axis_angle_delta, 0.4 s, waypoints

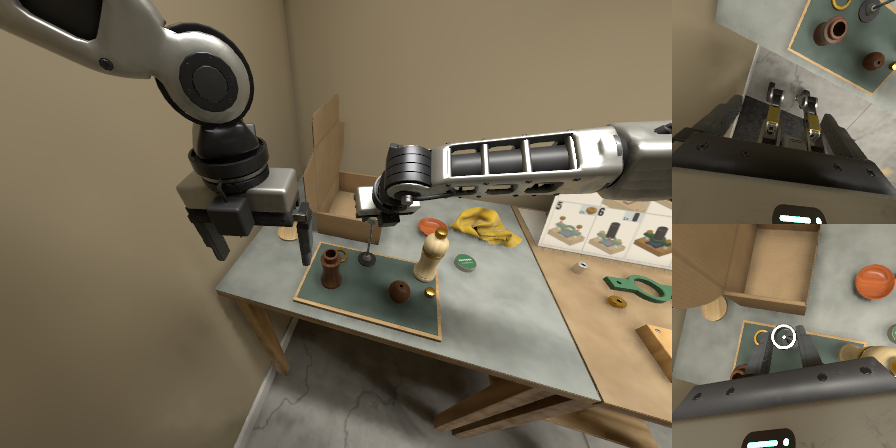R 518 -54 178, 55 10 -83, 18 -98 0, 33. L 319 121 267, 0 0 -100, 0 -100 0, 110. Base. Camera 123 6 508, 74 5 -67, 7 -100 0

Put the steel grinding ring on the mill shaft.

right position: 0.0 0.0 -8.2; rotation: 0.39 -0.86 0.32 0.1; gripper: 2.3
left position: 0.0 0.0 0.0
base: 0.0 0.0 0.0
